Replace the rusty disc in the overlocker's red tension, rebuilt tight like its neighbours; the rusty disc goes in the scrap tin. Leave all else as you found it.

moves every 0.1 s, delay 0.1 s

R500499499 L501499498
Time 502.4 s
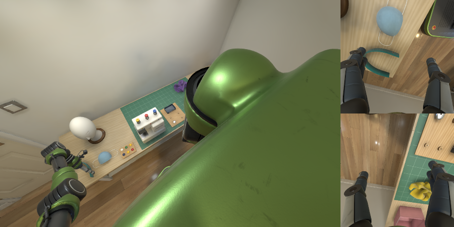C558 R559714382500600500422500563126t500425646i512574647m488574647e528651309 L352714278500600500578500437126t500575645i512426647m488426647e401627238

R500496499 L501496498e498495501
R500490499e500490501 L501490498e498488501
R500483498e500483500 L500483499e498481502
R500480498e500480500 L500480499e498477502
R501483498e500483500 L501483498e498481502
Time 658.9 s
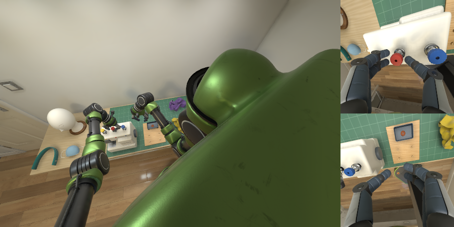C558 R445684351500600500599500512027t500478645i512522647m488522646e516654290 L389697340476597498597524509033t500525645i512476647m488475646e422620263

L500499500500433500500
L500499500500433500500
L499498500500433500500
L499499500500433500500
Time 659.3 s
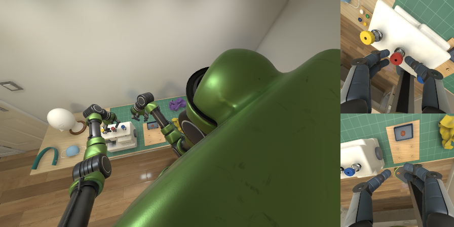C558 R445684351500600500599500512027t500478645i512522647m488522646e516654291 L389696340487597479553525581033t500525645i512476647m488475646e423623260

L498499500500433500500
L499499500501437500500
L499499500501455500500
hold
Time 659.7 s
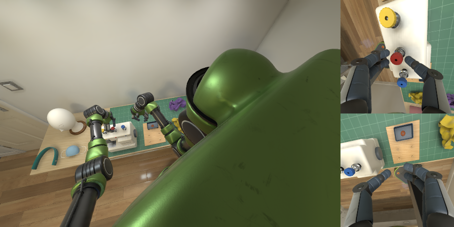C558 R445684351500600500599500512027t500478645i512522647m488522646e516654291 L388696340502597475496525597033t500525645i512476647m488475646e425625259

L501499499
hold
hold
hold
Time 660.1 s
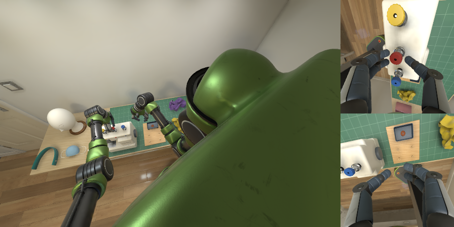C558 R445684351500600500599500512027t500478645i512522647m488522646e516654291 L389696340503597476489524596033t500525645i512476647m488475646e425625259

L500499498t500493500i500505500m500507500
L500500497t500491500m500510500
Lt500496500i500505500
L500499497500501501500t500496500i500505500m500504500
L500499498t500501500i500505500m500499500
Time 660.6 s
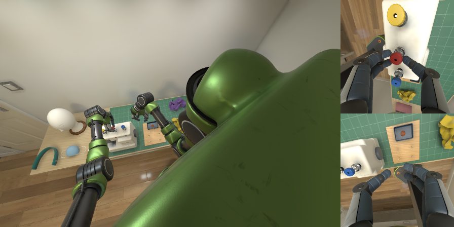C558 R445684351500600500599500512027t500478645i512522647m488522646e516654291 L389697340503597476489524596022t500520645i512480647m488482647e425626258

L500499498500505500500t500495498i500503499m500503499
L501500498500524500500t500485494i500509496m500511496
L502499497500546500500t500482493i500512495m500514495
L502499497501562500500
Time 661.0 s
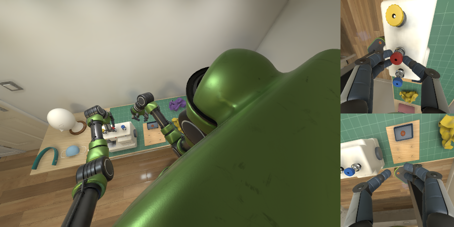C558 R445684351500600500599500512027t500478645i512522647m488522646e516654291 L389697340499597475504525597019t500518645i512482646m488484646e425625259

L502499496501568500500t500482492i500513495m500513495
L502499496501570500500t500480491i500515494m500515494
L501499496500570500500t500478490i500516494m500517493
L500499495500570499500
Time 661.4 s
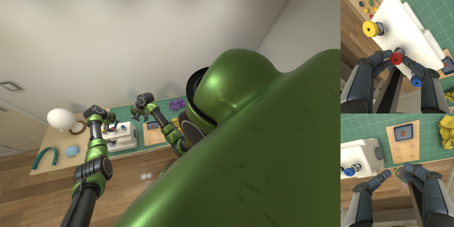C558 R445684351500600500599500512027t500478645i512522647m488522646e516654290 L389697339481597484572525565017t500517644i512482646m488484646e423623260

L500498495500570499500i500517493
L499498495500571499500
L499498496500571500500
L498498496500571500500
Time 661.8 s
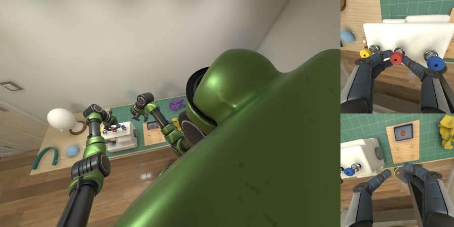C558 R445684351500600500599500512027t500478645i512522647m488522646e516654291 L389697339476597505595525481017t500517644i512483646m488485646e422620263

L498498496500570500500
L497498497500570501500
L497499497500570501500
L497499498500571501500
